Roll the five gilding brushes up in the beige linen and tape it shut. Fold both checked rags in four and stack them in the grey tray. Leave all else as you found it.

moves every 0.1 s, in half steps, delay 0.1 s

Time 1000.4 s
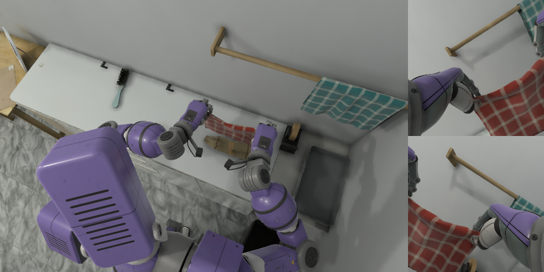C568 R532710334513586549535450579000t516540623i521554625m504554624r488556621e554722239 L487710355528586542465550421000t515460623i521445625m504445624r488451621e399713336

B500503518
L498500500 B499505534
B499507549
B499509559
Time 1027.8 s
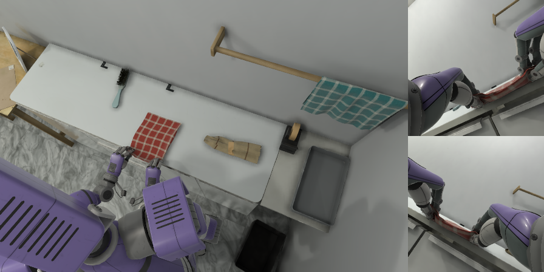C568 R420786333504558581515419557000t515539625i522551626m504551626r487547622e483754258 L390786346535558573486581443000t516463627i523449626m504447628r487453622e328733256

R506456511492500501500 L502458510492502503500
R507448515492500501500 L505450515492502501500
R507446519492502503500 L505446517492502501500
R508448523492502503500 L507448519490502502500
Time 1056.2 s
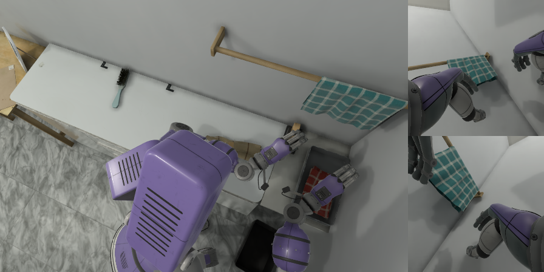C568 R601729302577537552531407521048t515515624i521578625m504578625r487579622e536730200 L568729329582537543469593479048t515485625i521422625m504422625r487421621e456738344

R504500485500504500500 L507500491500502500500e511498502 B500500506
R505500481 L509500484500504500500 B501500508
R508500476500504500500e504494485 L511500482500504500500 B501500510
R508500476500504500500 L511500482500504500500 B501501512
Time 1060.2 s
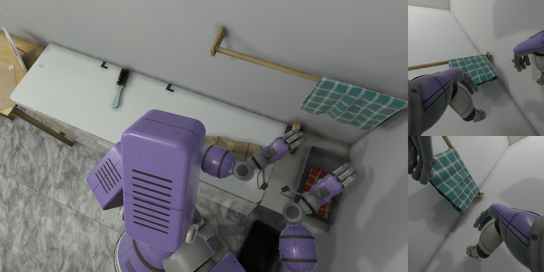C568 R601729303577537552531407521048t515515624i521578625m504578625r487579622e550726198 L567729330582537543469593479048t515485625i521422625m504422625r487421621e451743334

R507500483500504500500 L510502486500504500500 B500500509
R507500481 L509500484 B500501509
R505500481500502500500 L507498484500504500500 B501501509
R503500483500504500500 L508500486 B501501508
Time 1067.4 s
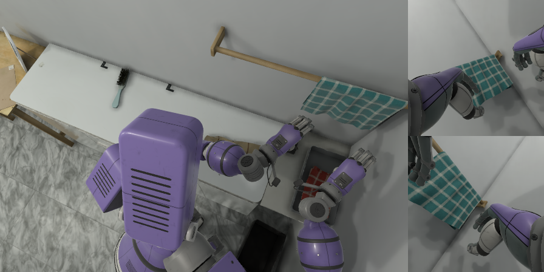C568 R603702308565554553538416539035t515522624i521572625m504573625r487574622e562707197 L567700331568555548461583460033t515475624i521429625m504427625r487426622e469735332

R504506499500500502500t500498500i500501500 L504512499502502500500e490504502
R504504501 Le457524508
hold
R502500500500500500500
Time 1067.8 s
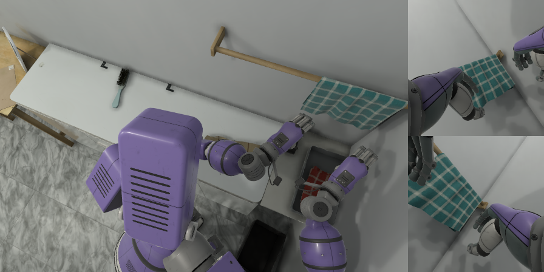C568 R603702308564555553539416539038t515520624i521573625m504573625r487574622e561707197 L567701332569555548461583461037t515479624i521427625m504427625r487426622e468736332

hold
hold
R500500502e491524506
Re478552512
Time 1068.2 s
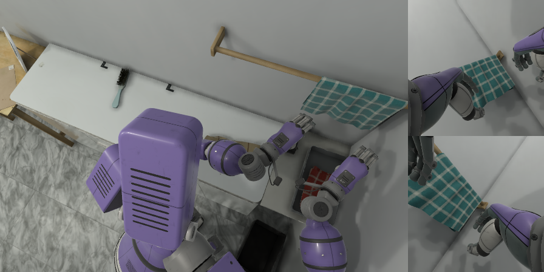C568 R603702308564555553539417539038t515520624i521573625m504573625r487574622e561707198 L567702331569555548461583461037t515479624i521427625m504427625r487426622e468736332

Re470564515
Re467566520
Re464564527
Re459564532
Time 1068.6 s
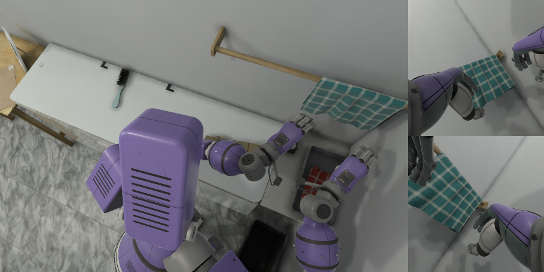C568 R603702308564555553539417539038t515520624i521573625m504573625r487574622e554723203 L567702331569555548461583461037t515479624i521427625m504427625r487426622e468736332

Re456562536
Re453560543
Re451556547
Re448552554
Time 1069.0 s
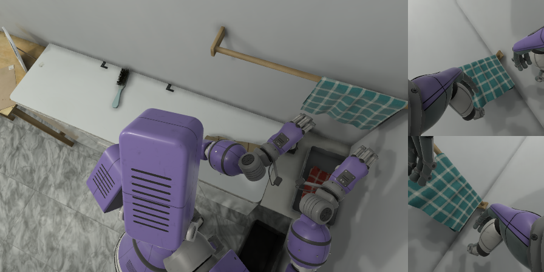C568 R603703308564555553539417539038t515520624i521573625m504573625r487574622e544736212 L567702331569555548461583461037t515479624i521427625m504427625r487426622e468736332

R500500500e455538546
Re474518527
hold
hold
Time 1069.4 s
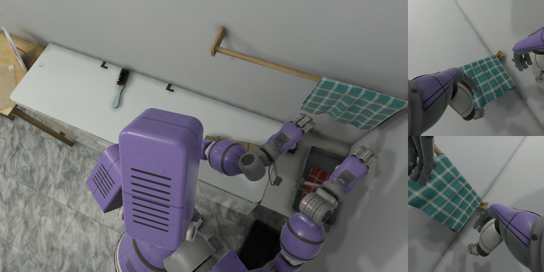C568 R603703308564555553539417539038t515520624i521573625m504573625r487574622e538741218 L567702331569555548461583461037t515479624i521427625m504427625r487426622e468736332

hold
R500498500 L500498500
R500486502496498503500 L500486500496498501500
R503470504493496505500 L500472500492496503500
R505452507491492508500 L502456502491492508500
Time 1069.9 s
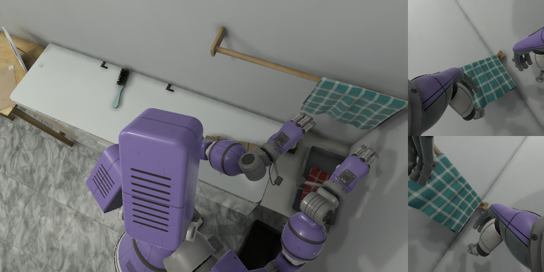C568 R603700309563557553540418541038t515520624i521573625m504573625r487574622e539740218 L567700331568556547461582459037t515479624i521427625m504427625r487426622e469735332

R506440511488490510500 L503442504488490510500e558454504
R506438513486490511500 L503438506486490511500e562438516
R508434513486490511500 L503434508486490513500e562438504
R509438515486490513500 L503440508486490513500e557444490
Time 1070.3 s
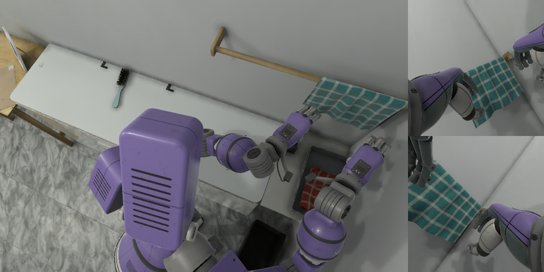C568 R604687311554567551542426553037t515520624i521573625m504573625r487574622e554725222 L567686333559567546458574447037t515479624i521427625m504427625r487426622e484723332

R509438515486490511500 L503440506486490511500e552438495
R504464510491494508500 L503464504491494508500e531456503
R501486504496498503500
hold
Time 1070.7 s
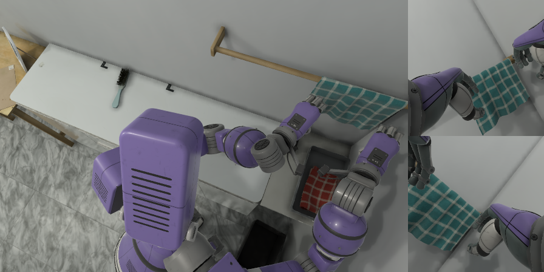C568 R605678313548574548544433560037t515520624i521573625m504573625r487574622e560715226 L568679333553573543456567440037t515479624i521427625m504427625r487426622e491714331

hold
hold
L500500502
hold
L500500502
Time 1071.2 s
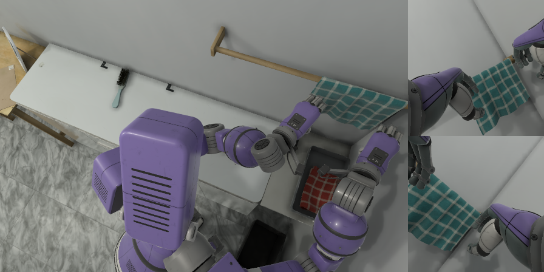C568 R605678313548574548544433560037t515520624i521573625m504573625r487574622e561715227 L568678334553573544456568441037t515479624i521427625m504427625r487426622e491714332

hold
hold
R504474510492496503500 L503474506492496503500e516460509
R509446517485494507500 L506446509483492507500e530420519
R512434520481494507500 L506436513481492509500e530404521
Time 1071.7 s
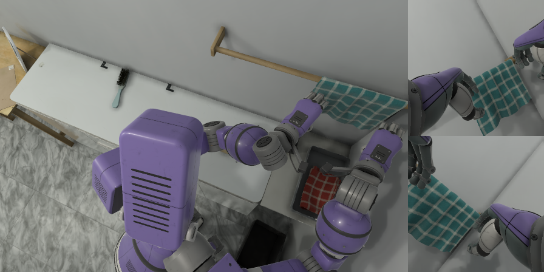C568 R606672315545577545544437564037t515520624i521573625m504573625r487574622e563707230 L568672335550576541457563435037t515479624i521427625m504427625r487426622e494706334

R512440522479494508500 L505440515481492509500e521406519
R512438524479492508500 L505440519479492510500e517406515
R513442528479492508500 L508442523479490510500e515412505
R519462537477490510500 L512462532478490512500e510428500
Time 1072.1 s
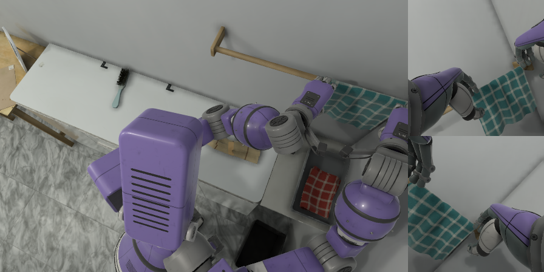C568 R609660320538586533543452576037t515520624i521573625m504573625r487574622e566688241 L570660338541585532457549424037t515479624i521427625m504427625r487426622e498686337

R522478543475490510500 L515478538476490512500e501438504
R525492550475490510500 L517492550475490510500e492444514
R528498554479492510500 L516500558477492510500e487450518
R522502547485494507500 L513502553483494507500e487460517
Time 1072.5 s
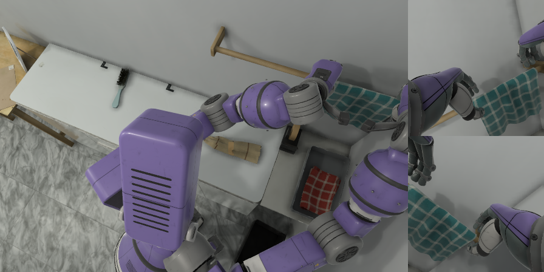C568 R613658329528594521541469586037t515520624i521573625m504573625r487574622e564673250 L572658347532593519460532414037t515479624i521427625m504427625r487426622e498676338

R516502532489496504500 L508500537490496504500e488470512
R509500515 L505500517e493484507
L503500506498500500500
R504504499 L502502500
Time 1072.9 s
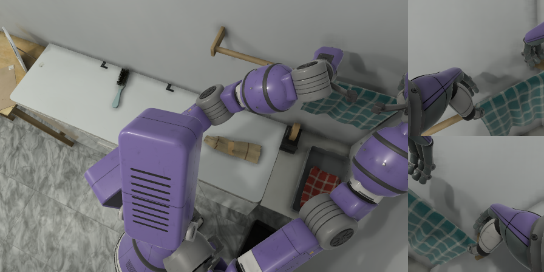C568 R615658334525596515539476589037t515520624i521573625m504573625r487574622e557659259 L574658353529595513461524411037t515479624i521427625m504427625r487426622e496668340

hold
hold
hold
L498500498
hold
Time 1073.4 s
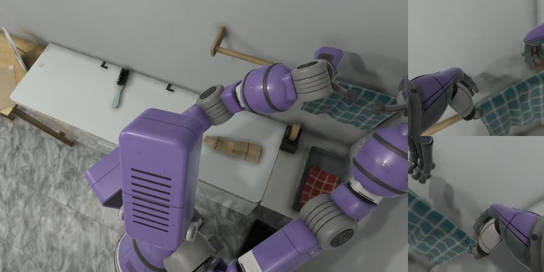C568 R616658334525596515539476589037t515520624i521573625m504573625r487574622e557659259 L574658353529595513461524411037t515479624i521427625m504427625r487426622e496669340

hold
hold
R500504500 L502502500
R502508502 L502506500
R502510502 L502510502e495500507
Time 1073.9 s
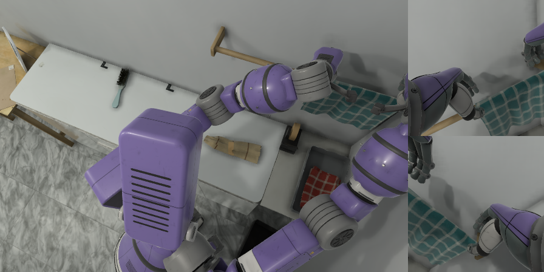C568 R616658334525596515539476589037t515520624i521573625m504573625r487574622e557660258 L574658353529595513461524411037t515479624i521427625m504427625r487426622e496669340

R503510504 L503510504e493498509
R502510502 L502510502e499500504
R502510502 L502510502e500504502
R504510501 L504510501e497502505
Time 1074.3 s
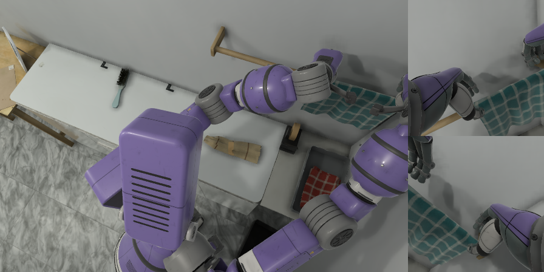C568 R616661335525596515539476589037t515520624i521573625m504573625r487574622e558662258 L574661353529595513461524411037t515479624i521427625m504427625r487426622e495669342

R504512501 L504512501
R502512502 L502510502
R502512502 L502510502
R502512502 L502510502
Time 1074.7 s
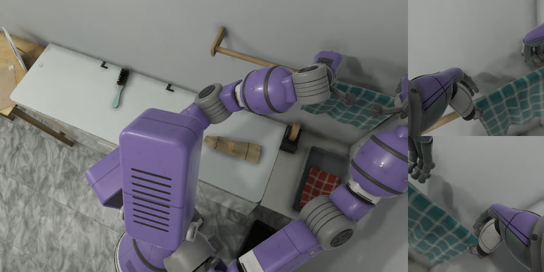C568 R617663335525596515539476589037t515520624i521573625m504573625r487574622e558664258 L575663354529595513461524411037t515479624i521427625m504427625r487426622e494670342

R502510502 L502512502e495500507
R502510502 L502512502e495498507
R502510502 L503510504e495494507
R502508502 Le498500502
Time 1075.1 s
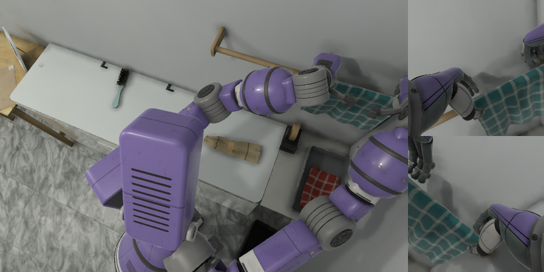C568 R618666336525596515539476589037t515520624i521573625m504573625r487574622e558665258 L576666354529595513461524411037t515479624i521427625m504427625r487426622e493670344

L502502500
hold
L500500500
Rt500501500m500499500r500498500 Lr500501500
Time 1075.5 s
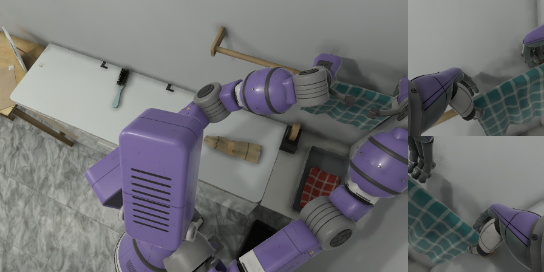C568 R618666336525596515539476589037t515520624i521573625m504573625r487574622e558665258 L576666354529595513461524411037t515479624i521427625m504427625r487426622e493671343

Rt500504500i500496500m500495500r500494500 Lt500496500i500504500m500504500r500505500
hold
Rt500504500i500496500m500495500r500494500 Lt500496500m500504500r500505500
Rt500504500i500496500m500495500r500494500 Lt500497500i500504500m500504500r500505500
Ri500496500m500495500r500494500 Lt500497500m500504500r500505500
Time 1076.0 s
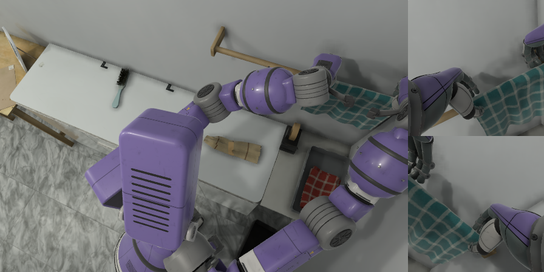C568 R618666336525596515539476589028t515525624i521569625m504567625r487567622e558665258 L576666354529595513461524411029t515475624i521431625m504432625r487432622e493671343

Rt500504500i500496500m500495500r500494500 Lt500497500i500504500m500504500r500505500
Rt500504500i500496500m500495500r500494500 Lt500497500i500504500m500504500r500505500
Rt500504500i500496500m500494499r500494500 Lt500496500m500504500r500505500
Rt500504500i500496500m500494499r500494499 Li500504500m500505500r500505500
